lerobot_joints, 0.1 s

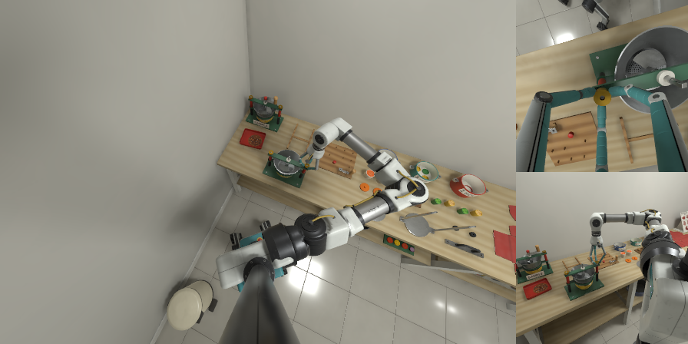R joints 59 92 -57 113 -89 90 -162, 366 -435 995, 0 0 -100, 100 4 0, 24, tips 0 -18 200, 17 9 200, -16 9 200. Torso joints 390. Camera 46 -31 1891, 38 -12 -92, -32 -95 -1
{"j1.pos": 58.7, "j2.pos": 92.3, "j3.pos": -56.9, "j4.pos": 112.7, "j5.pos": -88.7, "j6.pos": 90.3, "j7.pos": -161.6, "grip.pos": 14, "thumb_x.pos": 0.0, "thumb_y.pos": -18.1, "thumb_z.pos": 200.2, "index_x.pos": 16.7, "index_y.pos": 9.2, "index_z.pos": 200.4, "middle_x.pos": -16.1, "middle_y.pos": 8.8, "middle_z.pos": 200.2, "t1.pos": 389.5}

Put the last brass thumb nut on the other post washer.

{"j1.pos": 58.5, "j2.pos": 92.6, "j3.pos": -56.9, "j4.pos": 113.0, "j5.pos": -88.9, "j6.pos": 89.7, "j7.pos": -154.5, "grip.pos": 5, "thumb_x.pos": 0.0, "thumb_y.pos": -9.3, "thumb_z.pos": 200.1, "index_x.pos": 4.2, "index_y.pos": 4.2, "index_z.pos": 196.4, "middle_x.pos": -6.5, "middle_y.pos": 5.8, "middle_z.pos": 197.7, "t1.pos": 389.5}
